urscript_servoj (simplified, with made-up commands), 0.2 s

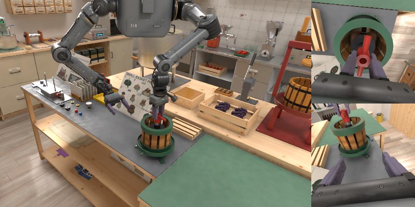R joints 10 48 -114 98 71 -3 -143, 220 -164 174, 80 46 -38, 49 -87 0, 94. L joints 85 4 -124 88 -55 -3 25, 411 14 233, -1 -1 -100, 52 -86 0, 34. Torso joints 748. Base. Camera 1358 -256 817, -86 23 -46, 23 97 5
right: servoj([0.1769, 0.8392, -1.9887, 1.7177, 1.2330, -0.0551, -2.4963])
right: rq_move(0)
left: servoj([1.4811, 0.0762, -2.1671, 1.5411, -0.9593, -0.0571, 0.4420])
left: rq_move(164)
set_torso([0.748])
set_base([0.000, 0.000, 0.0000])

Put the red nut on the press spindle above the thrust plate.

right: servoj([0.1772, 0.8401, -1.9889, 1.7188, 1.2331, -0.0550, -2.4968])
left: servoj([1.4765, 0.0758, -2.1672, 1.5368, -0.9584, -0.0593, 0.4475])
left: rq_move(55)
set_base([0.000, 0.000, 0.0003])
